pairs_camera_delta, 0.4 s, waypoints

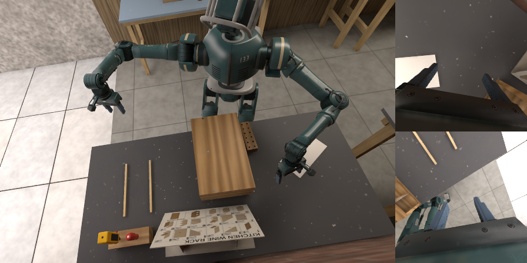R -399 -104 1004, 9 48 87, -98 -12 17, 59. L 433 211 966, 19 67 72, -90 41 -15, 105. Base. Camera 1105, -8 -48 -87

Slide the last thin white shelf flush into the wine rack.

R: position x=+0 y=+0 z=+0 | L: position x=+0 y=+0 z=+0 rotation rx=+0.0 ry=+0.0 rz=+0.0 | base forward=-16 left=-22 turn_left=+10.3
